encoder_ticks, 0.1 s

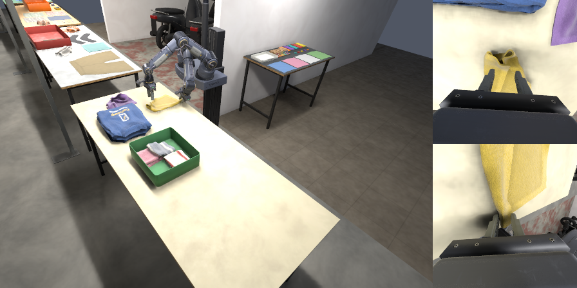R joints -64 95 -12 50 -12 84 67, 331 189 33, 0 -56 -83, 0 -83 56, 26. L joints -11 57 -8 75 -17 52 18, 574 138 106, 0 0 -100, 0 -100 0, 45. Torso joints 577. Base. Camera 1264 1683 1045, -52 -56 -64, -77 63 8
1315,3129,1909,2612,1911,3006,2806,26,1919,2692,1961,2903,1853,2641,2253,45,577,0,0,2048

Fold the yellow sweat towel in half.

1315,3131,1910,2602,1911,3015,2805,26,1921,2688,1962,2905,1853,2642,2249,45,577,0,0,2048
